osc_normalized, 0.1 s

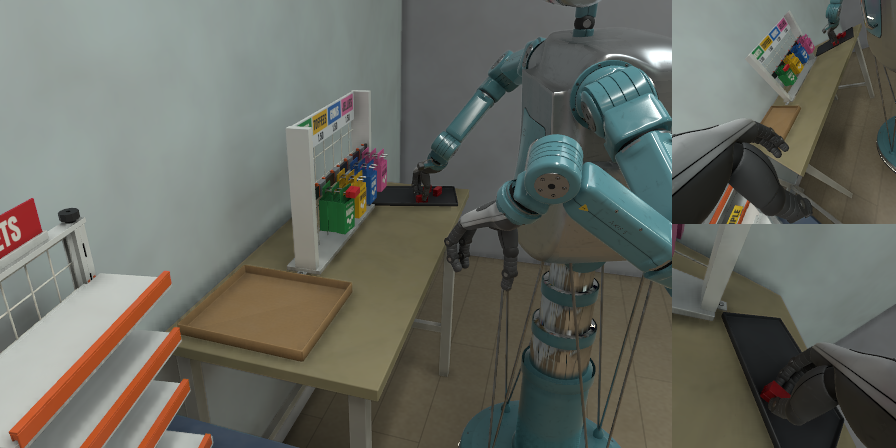R 321 -549 28, 0 0 -100, 45 -89 1, 12, tips 16 35 124, 24 62 125, 7 62 125. L 273 411 273, 0 0 -100, -71 71 0, 70, tips 15 -4 125, 24 -89 126, 7 -90 126. Base. Camera 410 1203 703, 10 -91 -40, -99 -10 -4

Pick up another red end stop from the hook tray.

[0.000, 0.000, 0.031, 0.000, 0.000, 0.000, 1.00, 0.000, 0.000, 0.000, 0.000, 0.000, 0.000, 0.000, 0.000, 0.000, 0.000, 0.000, 0.000, 0.000, 0.000, 0.000, -0.46, 0.000, 0.000, 0.000, 0.000, 0.000, 0.000, 0.000, 0.000, 0.000, 0.000, 0.000, 0.000]
